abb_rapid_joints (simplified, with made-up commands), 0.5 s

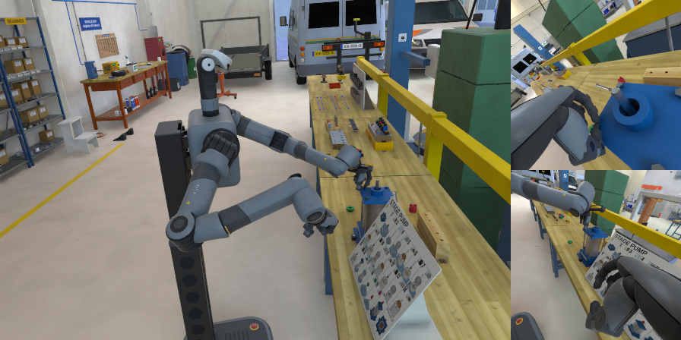R joints -36 48 41 131 100 -81 -12, 330 -384 282, -17 38 -91, 91 42 1, 11, tips 17 28 107, 26 65 108, 6 44 75, -13 40 67. L joints 62 11 -65 69 21 -101 107, 650 -14 223, 6 5 -100, -72 -69 -8, 3, tips 18 -31 107, 25 -58 109, 6 -44 75, -13 -40 66. Torso joints 802. Base. Camera 35 -1383 933, 11 92 -38, 99 -15 -7
T_ROB_R: MoveAbsJ [-35.9,48.2,40.7,131.0,99.6,-81.2,-12.3], v10, fine, tool0;
T_ROB_R: g_MoveTo 10.6;
T_ROB_R: Set_thumb [17.1,27.6,107.3];
T_ROB_R: Set_index [25.7,65.5,108.4];
T_ROB_R: Set_middle [5.6,44.0,74.7];
T_ROB_R: Set_ring [-13.1,40.4,66.6];
T_ROB_L: MoveAbsJ [62.2,10.6,-65.4,68.9,21.2,-100.7,107.0], v10, fine, tool0;
T_ROB_L: g_MoveTo 3.0;
T_ROB_L: Set_thumb [17.6,-31.2,107.4];
T_ROB_L: Set_index [24.9,-57.5,109.2];
T_ROB_L: Set_middle [5.6,-43.9,75.1];
T_ROB_L: Set_ring [-13.1,-40.4,66.3];
Set_torso [802.3];
Set_base [0.0,0.0,0.0];

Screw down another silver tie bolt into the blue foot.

T_ROB_R: MoveAbsJ [-35.9,48.3,40.6,131.0,99.6,-81.2,-12.3], v10, fine, tool0;
T_ROB_R: g_MoveTo 11.0;
T_ROB_R: Set_thumb [17.7,27.2,107.3];
T_ROB_R: Set_index [25.2,65.2,108.2];
T_ROB_R: Set_middle [5.6,44.1,74.3];
T_ROB_R: Set_ring [-13.2,40.4,66.7];
T_ROB_L: MoveAbsJ [58.9,26.8,-68.8,87.1,23.2,-77.0,81.4], v150, fine, tool0;
T_ROB_L: g_MoveTo 0.0;
T_ROB_L: Set_thumb [18.0,-37.0,105.3];
T_ROB_L: Set_index [23.8,-50.9,105.8];
T_ROB_L: Set_middle [5.6,-43.9,71.0];
T_ROB_L: Set_ring [-13.1,-40.4,63.9];
